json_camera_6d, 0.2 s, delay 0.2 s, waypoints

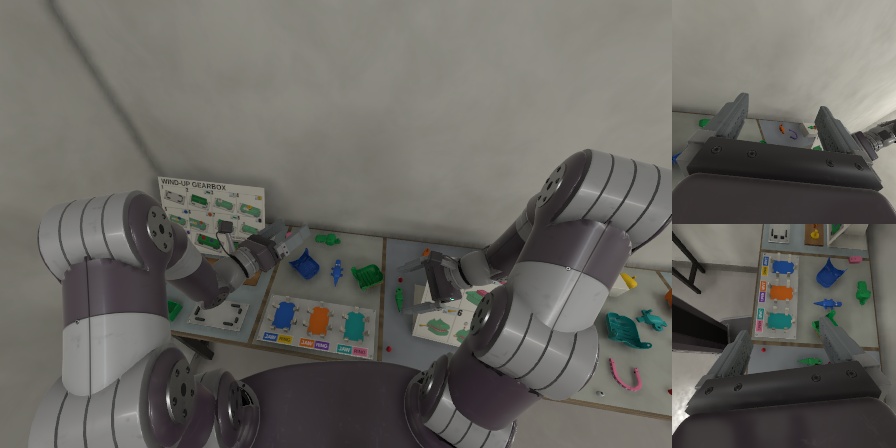R 178 165 661, -67 40 62, -3 -86 52, 94. L -110 11 646, 65 -53 55, 71 14 -69, 94. Base. Head -3 49. Camera 898, 0 -65 -76
{"right": {"position": [0.178, 0.165, 0.661], "rotation": [-0.738, -0.327, -0.591, -0.034, -0.856, 0.516], "gripper": 0.094}, "left": {"position": [-0.110, 0.011, 0.646], "rotation": [-0.289, -0.837, -0.465, 0.706, 0.142, -0.693], "gripper": 0.094}, "base": [0.000, 0.000, 0.000], "head": [-0.044, 0.859]}

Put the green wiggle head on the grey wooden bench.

{"right": {"position": [0.178, 0.166, 0.661], "rotation": [-0.738, -0.326, -0.591, -0.035, -0.856, 0.516], "gripper": 0.094}, "left": {"position": [-0.111, 0.013, 0.648], "rotation": [-0.283, -0.845, -0.454, 0.715, 0.129, -0.687], "gripper": 0.069}, "base": [0.000, 0.000, 0.000], "head": [-0.046, 0.859]}
